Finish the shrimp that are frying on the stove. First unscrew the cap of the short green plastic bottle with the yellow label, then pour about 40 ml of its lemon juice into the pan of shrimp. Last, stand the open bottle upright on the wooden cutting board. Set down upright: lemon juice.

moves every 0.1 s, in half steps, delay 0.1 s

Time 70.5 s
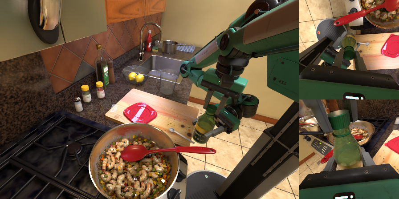C536 R552598342412529464462500593060e567585448 L558575345500600500421500561030e562479262

hold
hold
hold
L502492498
L502482498
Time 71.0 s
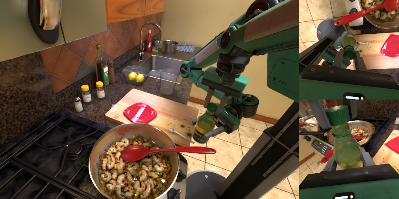C536 R552598342412529464462500593060e567585448 L558573345500600500421500561030e563478262

L504472499
L505466497
R498496502502498502500 L503464494500498500500
R489492504 L503466494
R476488510503498505500 L503476492502496498500
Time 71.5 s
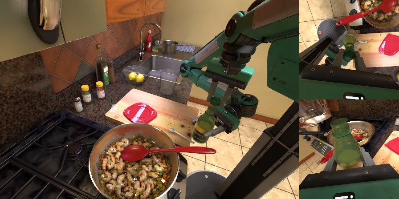C536 R552598343412529463461499592060e567584449 L558566345500600500420499560030e564475260

R465486515505498507500 L505486493
R452482519507498509500 L506490491502496498500
R443478525507496509500 L506492489502496498500
R432476530508496511500 L506494489502496498500
R422472532510496514500e457426542 L506494491502496498500
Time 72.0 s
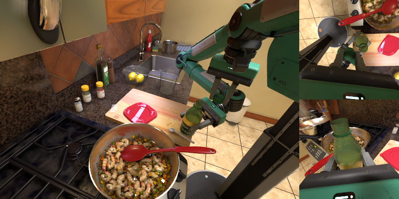C536 R539594348411525462459492591060e560575455 L558563342501600503418500557030e566473256

R415470535512496514500 L506494491502496498500
R413468537512494514500 L504494488502496498500
R413470535512494514500 L506494489502496498500
R416470533514494514500 L506494491504496499500
R420474521516492515500 L506494491504496499500
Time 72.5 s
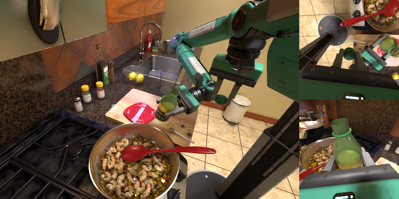C536 R514586358410518460457477587060e551555467 L559562340503600505416500554030e567473252

R423480510518492517500 L506494489502496498500
R430486495521490518500 L506494489502496498500
R436490482523488518500 L506494489502494498500
R443496466526486516500 L505500495502494498500
R446504455530484517500e468502473 L504510501505496497500
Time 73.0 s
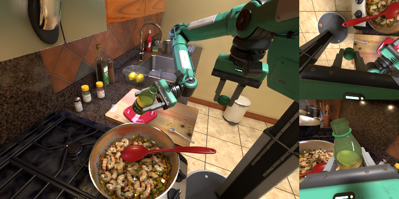C536 R493583356412512454454452575060e546545469 L559561338504600508413500550030e569474247

R453508442534482518500 L502528512505494497500
R456512432534480518500 L502548525507492497500
R461516431534480518500 L502570539509492497500
R462514435533482520500 L500584549511490496500
R467512442531484519500 L499594557513490496500
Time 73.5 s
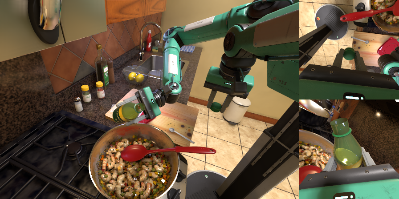C536 R481586341418513444454427551060e538547460 L559574344507599514411500545030e565481251

R472512449530486517500 L501598559512490498500
R478510458528488517500 L501600559511490498500e477576553
R483508467525490518500 L499598559511488496500
R487506480521494518500 L499598559513488496500
R492504487518496517500 L499596557512490498500e495606532
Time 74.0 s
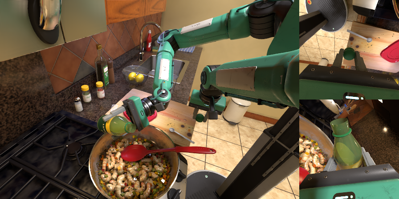C536 R473589330422515439464410525060e531550450 L557601360510596525407501536030e558502264

R497502493514498516500e492496487 L500594549510492500500e508636515
R500500498512500514500 L500588538508492499500e524654502
R502500500508500511500 L500578524506494499500e529628499
R502500500507500509500 L502566514e528598501
R502498500505500507500 L501548506e526576500
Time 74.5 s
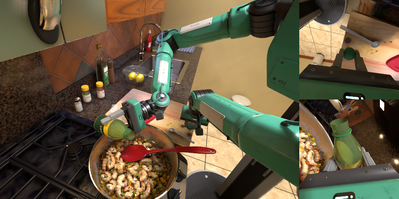C536 R471591329421512440475404514060e529549447 L557625371510594532405500530030e561535268

L502534502e520550499
L502522498e510524502
L502512498500498500522e502506502
Le502506500
L502498498
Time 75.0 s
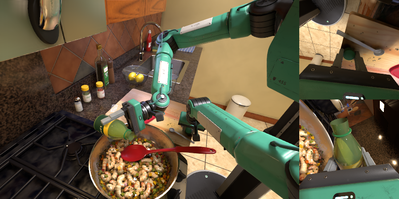C536 R471591329421511440477403512060e529550447 L557632371510594532404500529041e565546269

hold
hold
hold
hold
hold
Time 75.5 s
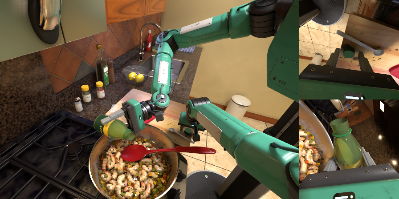C536 R471591329421511440477404513060e529550447 L557632371510594532404500529052e565547268

L502490500
L502478498
L505462497500502502500
L503448494
L504430490e487456482
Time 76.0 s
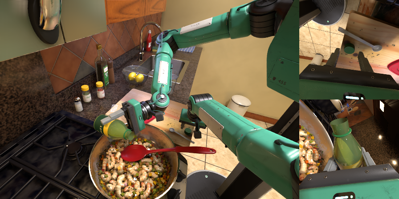C536 R471591329421511440477404513060e529550447 L557626371510594532404500530052e564544267

L503416482e486446471
L504402474e490442462
L506398464e495442455
L507394459e498436451
L505394456
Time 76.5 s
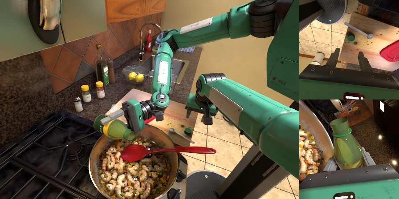C536 R471591329421511440477404513060e529549447 L557602365509594532404499529052e561530259

L505394456500500498500
L505398458
L504412464
L505430470
L505450479
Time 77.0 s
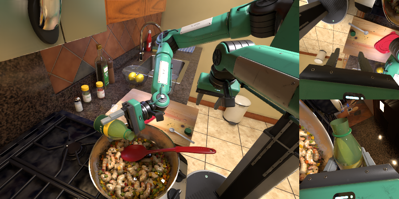C536 R471591329421511440477403513060e529550447 L557574353510594533404500529052e564512244

L504468486
L503484494
hold
hold
hold
